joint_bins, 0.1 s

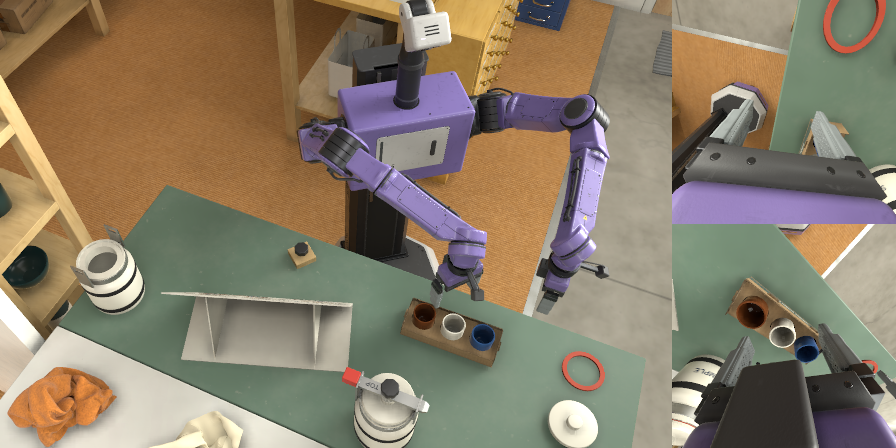R joints 135 0 43 76 -7 -83 -125, 532 -9 149, 1 0 -100, -24 97 0, 94. L joints 131 28 41 80 -23 -88 -70, 579 220 133, 0 0 -100, 81 -59 0, 82. Torso joints 698. Base. Camera 1218 -452 1485, -57 13 -81, 22 97 0

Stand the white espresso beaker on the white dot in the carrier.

130 129 129 130 129 128 129 254 128 128 128 128 128 128 128 224 128 128 128 128
